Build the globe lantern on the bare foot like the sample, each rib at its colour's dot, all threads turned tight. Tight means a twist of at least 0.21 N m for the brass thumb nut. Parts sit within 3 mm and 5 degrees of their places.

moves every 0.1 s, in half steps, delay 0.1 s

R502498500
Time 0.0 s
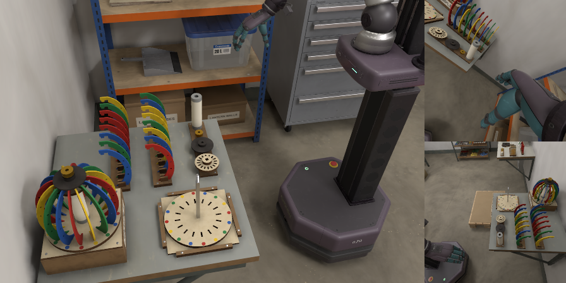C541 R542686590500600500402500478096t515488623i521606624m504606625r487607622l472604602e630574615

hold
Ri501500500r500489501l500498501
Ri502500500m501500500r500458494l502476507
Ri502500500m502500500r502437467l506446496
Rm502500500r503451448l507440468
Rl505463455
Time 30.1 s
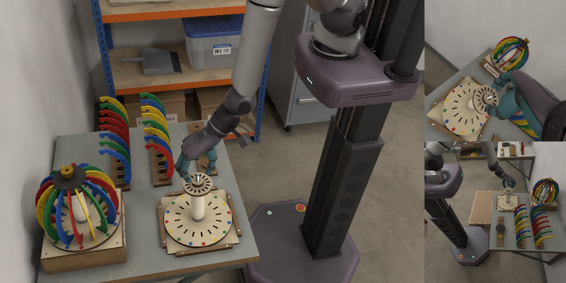C541 R496695433499600500405499468042t515518624i524575625m507576625r490541565l479539559e536557457

R496500516504486503500t500512500i500488500m500488500
R491504529509470505500t500503500i500497500m500497500
R487506543515454510500t501510498i499496499m499496498r500500499l500500499
R484506548516440513500t500503500i500496500m500496500r499500500l500500499
R484506550518434517500i500496500m500496500l500500501
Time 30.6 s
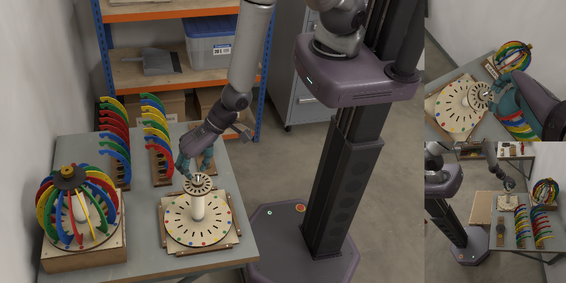C541 R494695438495600506413498450023t515529623i524567625m506567624r490540566l479539559e533558461

R486508550517430519500t500500501i500497501m500497501l500500501
R488508549515430521500t501511497i499495498m500495498r500501499l500500499
R488508549513430520500t500499500i500499500m500500501r501500500l500500499
R486508550509430522500t499498501m500501501
R486508554507430523500l500500501
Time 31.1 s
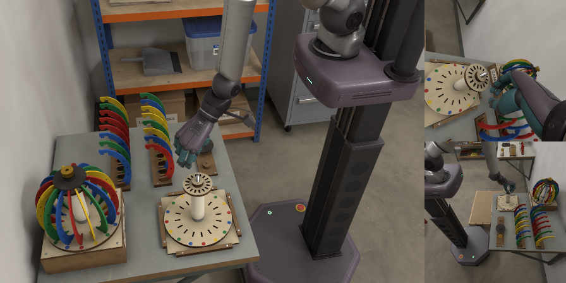C541 R490697448476596510450497414014t515533623i523562625m506563625r490540566l478539559e524560475

R483510560504428525500
R479510568502428525500
R473512583498430524500
R467516596496434524500
R455526594497448518500
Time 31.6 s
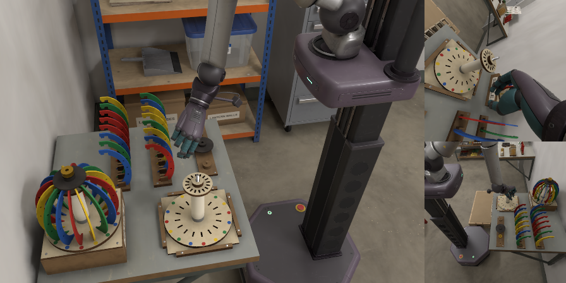C541 R484699462456590494501494400018t515530625i524563625m506563626r490540566l478539560e516565493

R448534577498464512500
R451532543499480506500
R461526516
R474518500
R484512496500500500500
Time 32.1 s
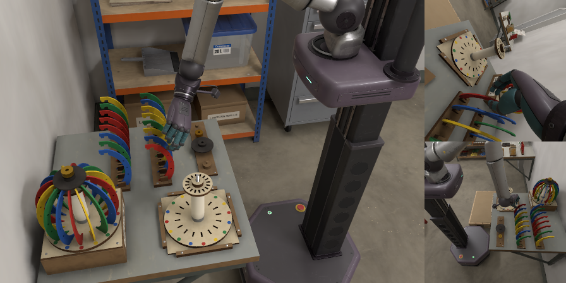C541 R473705473452586483523494403018t515530625i524563625m506563626r490540566l478539560e510575503

R492506497
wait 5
R502498500
hold
hold
R495510495t500507500i500495500m500494500
R489520492500502500500
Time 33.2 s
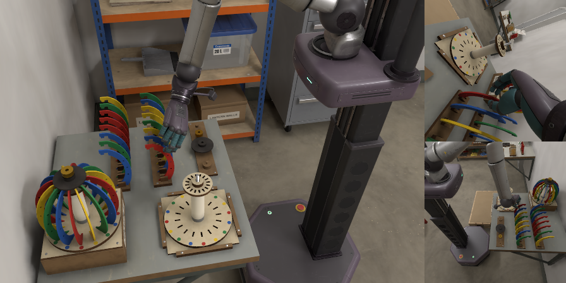C541 R472706472452586483523494403018t515530625i524563625m506563626r490540566l478539560e509577502

R487524492t500507500i500495500m500494500
R491518495t500506500i500495500m500494500
R496510497t500506500i500495500m500494500
Rt500505500i500494500m500494500
Rt501505498i500499499m500497498
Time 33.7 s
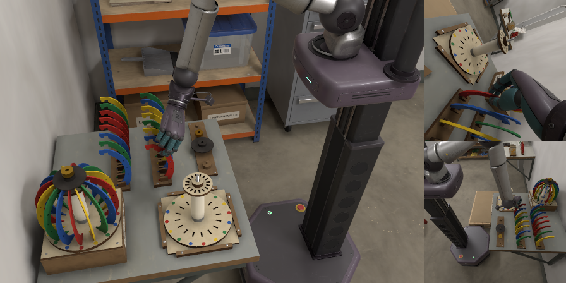C541 R469710471452586484522494403001t515539625i524555626m506555626r490540566l478539560e507581501

Rt502511496i499497498m499496497r500501498l501500498
Rt502516494i498496497m499494496r500500497
Ri498494498m499493496l501500497
Rr500500497
Rm500492496r500500497l501500497
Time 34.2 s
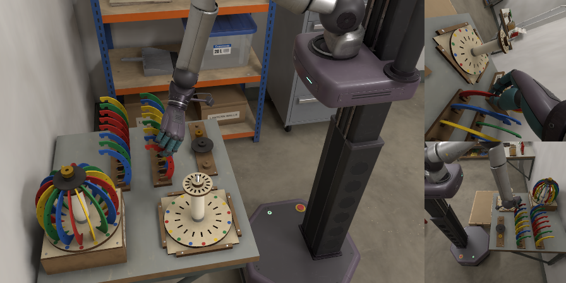C541 R470711471452586484522494403000t514540625i523555625m506555626r491540563l479539557e507581501

Rr500500497
Rr499498498
hold
Rm499494497r500498498
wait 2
Rm499493497
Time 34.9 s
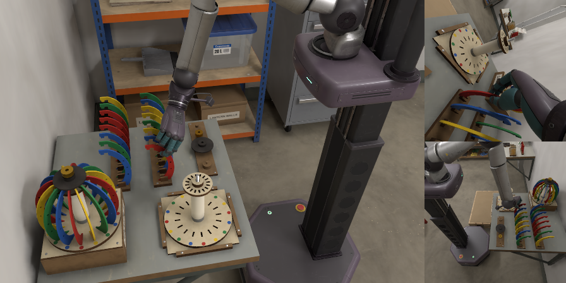C541 R470711471452586484522494403000t515540625i523554625m507555626r491538559l479539554e507581501

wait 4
R502490502
R502478502
R502462502
R502452500
R502442500
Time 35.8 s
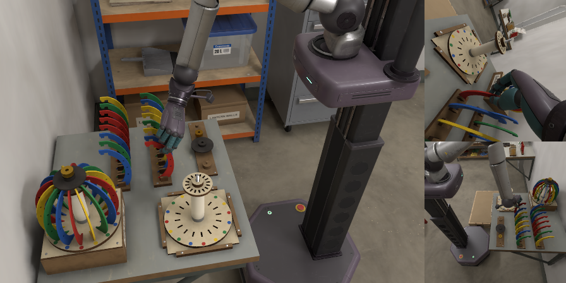C541 R469707471452586484522494403000t515540625i523555626m506555626r491538559l479539554e508578501

R507440497
R527450484
R552466465
R583486444
R606498429498498498500
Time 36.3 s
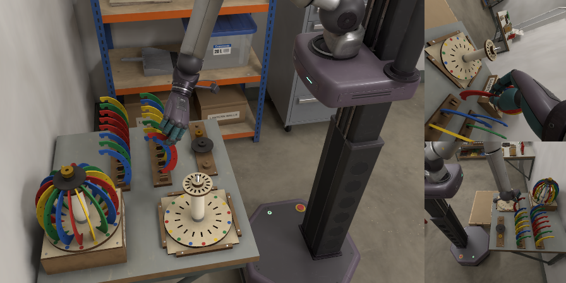C541 R475697468452586484522494403000t515540625i523555626m506554626r491538559l479539554e513568499

R622506418
R626510416499498496500
R628510415
R627510414499498496500
R620510419
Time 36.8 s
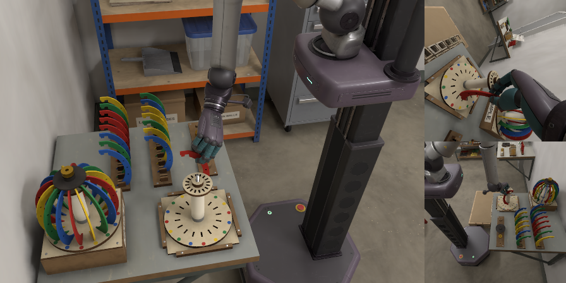C541 R500698449454587483523493403000t515540625i523555626m506554626r491538559l479539554e515566492

R602512429496500497500
R564520451498500500500
R527528470
R502530488
R496526497
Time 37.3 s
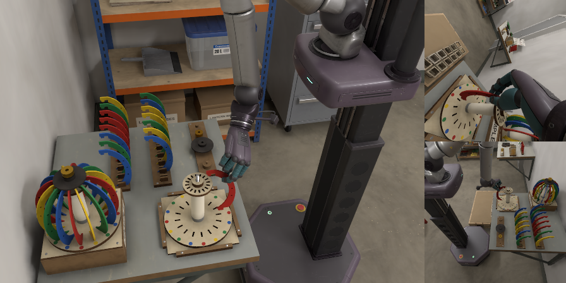C541 R516702437455587482523492403000t515540625i523555626m506554626r491538559l479539554e515571479

R498518502
R500510502
R500504502
R502502502
hold
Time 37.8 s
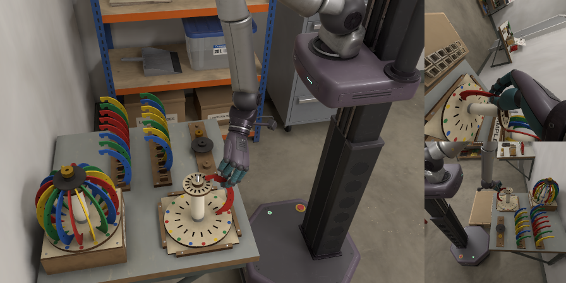C541 R515706436455587482523491403000t515540625i523555626m506554626r491538559l479539554e513575477

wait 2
R501500504502500502500
R501502506
R501502506502500502500
R501502504502500502500
hold
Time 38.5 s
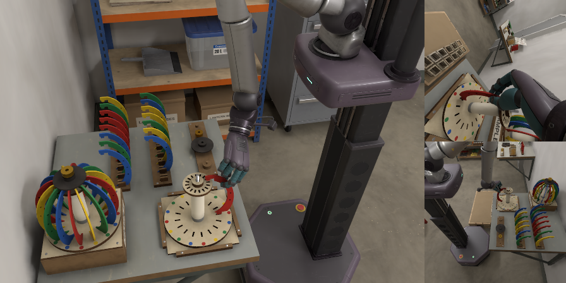C541 R515706437454587482523492403000t515540625i523555626m506554626r491538559l479539554e513576477

hold
hold
R502500502
R502502502
R502504500
R502506500
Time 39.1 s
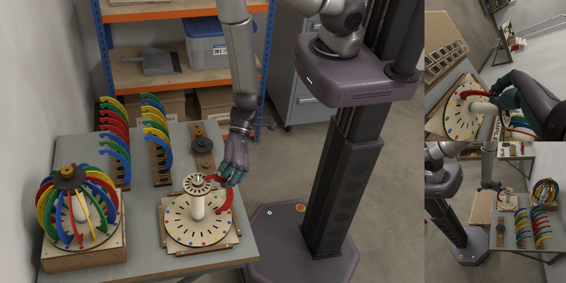C541 R515707437454587483523493403000t515540625i523555626m506554626r491538559l479539554e513576476

R502506500
R502506502
R502508502
R502508502
R502508502
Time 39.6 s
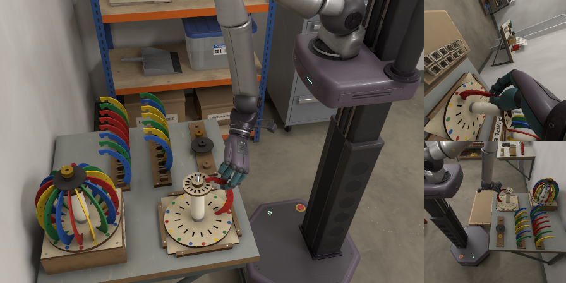C541 R515708437454587483523493403000t515540625i523555626m506554626r491538559l479539554e513578476

R502508502
hold
hold
R502498502
hold
hold
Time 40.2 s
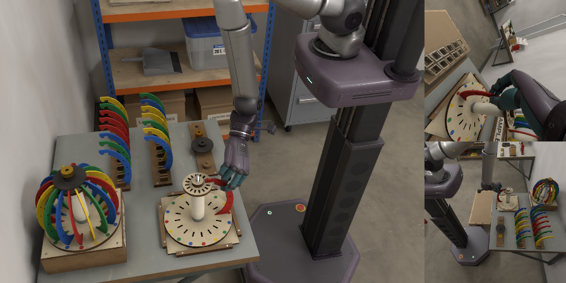C541 R515710437454587483523493403000t514540625i523555626m506554626r491538559l479539554e512579475

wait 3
Rt501511497i499496499m500495498
R501498504t500504499i500498499m500498499
R501496504t500499500i500501500m500501500
R503492505t500497500i500503500m500503500
R521470507t500495500i500505500m500505500
R534448517t500490499i500509500m500509499r500501503l500500502
R509440548t501493499i500506500m500506499
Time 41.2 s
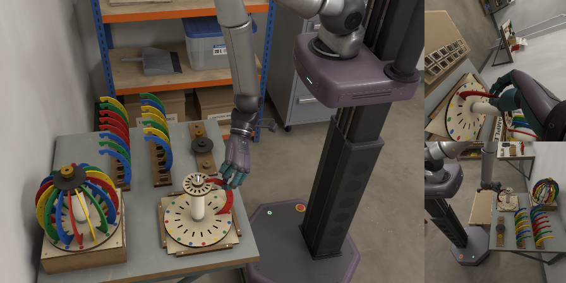C541 R517707437454587483523493403008t514536625i524559626m507559626r491538559l479539554e513578476

R464450579i500503500r499502505
R416472600l500500502
R391492607r500501503
R380502607500500502500l500500502
R378506607r500501501l500500502
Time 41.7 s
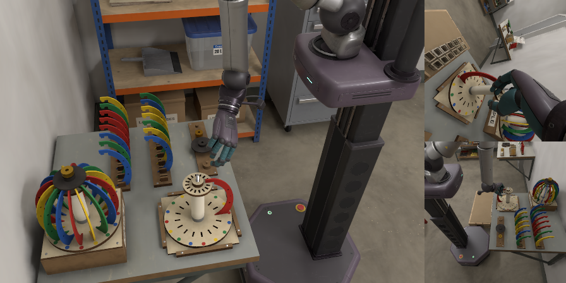C541 R505700454454587483523493403019t515530624i524564626m507564625r490540565l479539558e514567490

R378506607502502502500
R381506605
R390508594
R405512580
R429520554
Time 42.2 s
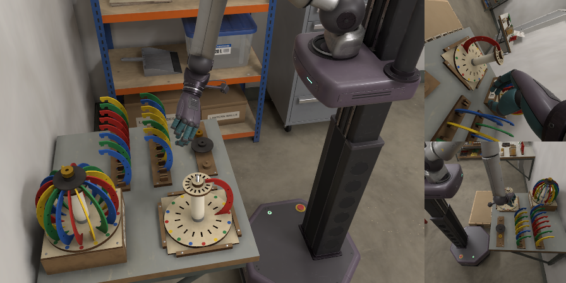C541 R479701476453587483523494403019t515530624i524564626m507564625r490540566l479539560e512570503

R453526531
R476524510
R490518502
hold
R500504500
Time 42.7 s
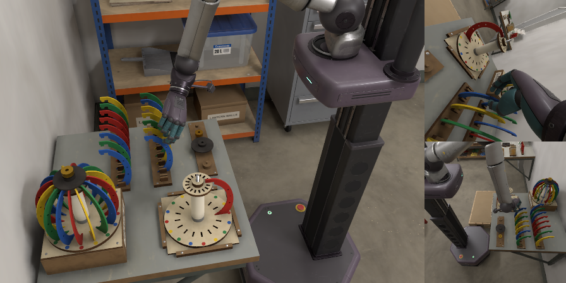C541 R470706482453587483522494403019t515530624i524564626m507564625r490540566l479539560e509577506

hold
hold
hold
R495510495t500504500i500494500m500495500
R489520492
R487524492i500494499m500495500
